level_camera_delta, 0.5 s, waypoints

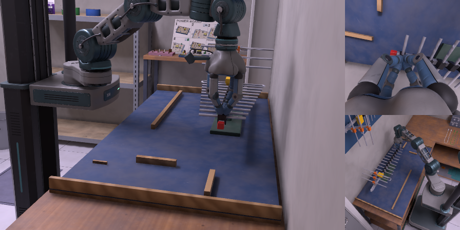R 148 289 1027, 1 100 -1, 71 0 70, 0, tips 0 -8 159, 11 0 159, 0 9 159, -12 0 158. Base. Camera 445, 1 29 96, 100 -3 0

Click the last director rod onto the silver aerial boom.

R500498499500500501500t500510494i484500492m500485491r514500492 B500500500
